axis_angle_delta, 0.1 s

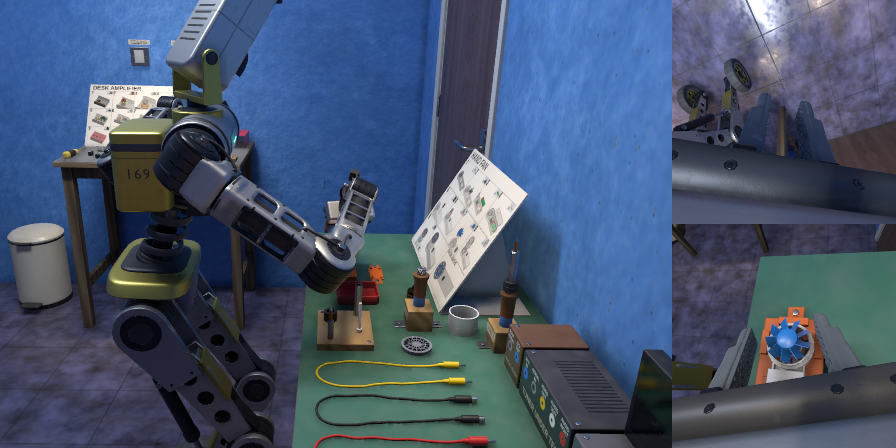R 356 150 79, -15 75 -65, 98 19 0, 57. L -118 534 113, 0 0 -100, 65 76 0, 27. Base. Camera 217 -1203 570, 9 94 -33, 100 -9 2

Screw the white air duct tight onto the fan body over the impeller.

right position: 1.6 -3.5 2.1; rotation: -0.97 -0.24 -0.01 4.1
left position: 0.0 0.0 0.0
base: 0.0 0.0 0.0
